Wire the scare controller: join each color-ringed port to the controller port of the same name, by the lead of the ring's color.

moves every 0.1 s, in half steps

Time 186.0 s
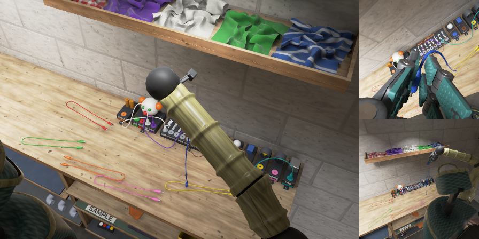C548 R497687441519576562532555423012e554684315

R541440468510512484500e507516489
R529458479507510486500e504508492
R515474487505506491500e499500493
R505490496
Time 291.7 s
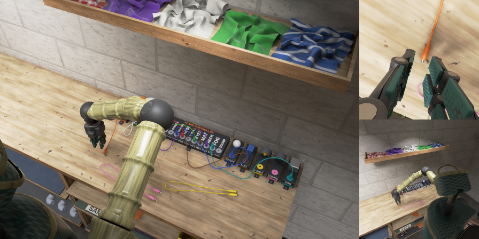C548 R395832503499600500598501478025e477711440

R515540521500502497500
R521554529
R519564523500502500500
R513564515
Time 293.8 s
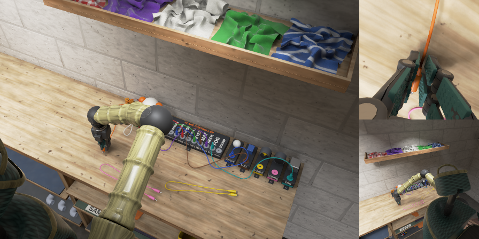C548 R400843509500600501597500477012e476722443

R498408501504498499500
R498400504507498499500
R499396506510500500500
R501394504510500500500
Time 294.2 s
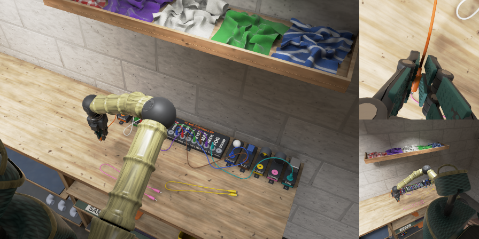C548 R399821510501600508597501477012e479707438

R505394503512498498500
R511396504512498498500
R514396504512500498500
R521396506514500499500
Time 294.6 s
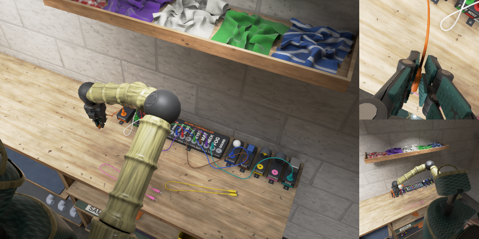C548 R402798511502598517598502478012e483691431

R529400507520500499500e523428452
R539404507523500499500
R552410506527500498500
R567422509534502498500
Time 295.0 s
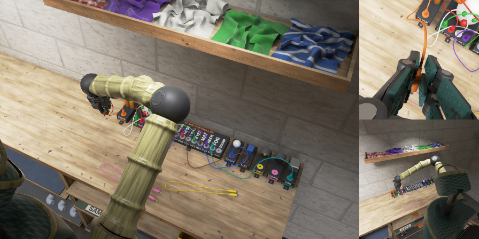C548 R412778513503593536598505479012e490676419

R583442512541504497500
R593464512543506496500
R593490512543506496500e535468448
R590510511540508495500e536492465
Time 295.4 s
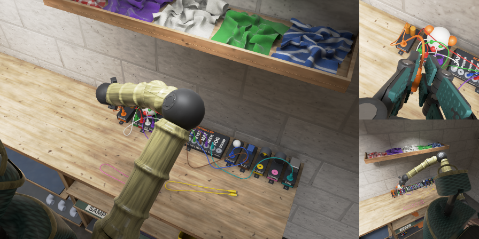C548 R432772516507577564597510477012e499666405

R589526510539508494500
R588538513539510494500
R588550513539512494500
R587556514539512491500
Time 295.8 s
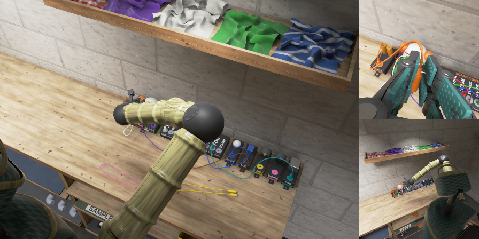C548 R452780519515555582595513473012e513677403

R582562515537512488500
R578566516533512486500
R576572517531514485500
R572576518532514482500e512596537
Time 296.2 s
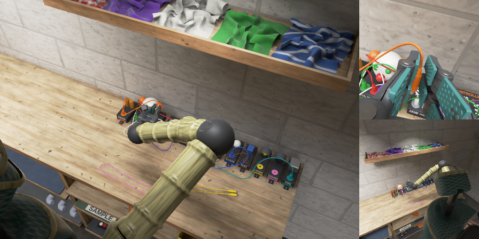C548 R469795522528532591594511468012e523698407

R567580522532514479500e496594545
R560582526531516477500
R549584527526516476500
R537588526522514477500
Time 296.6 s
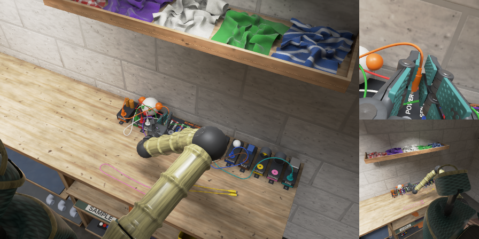C548 R481812528540507591591503460012e520719417

R521586519517510483500
R508580509e474574532
R499560498e481546518
R494536489
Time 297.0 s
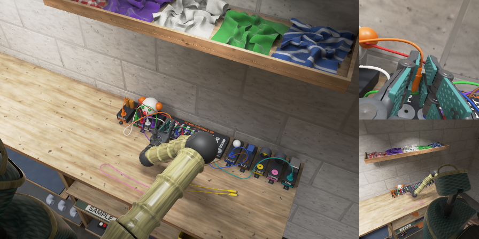C548 R482828529543500590590501457012e515735424

R495518488
R499502496
hold
hold
hold
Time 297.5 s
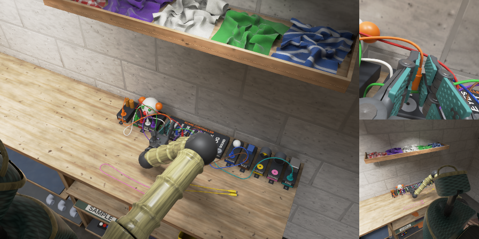C548 R482829528543500590590501457012e515736424

R500504500497500500500
R500508500496500501500
R500514503493500504500
R500520503489500506500
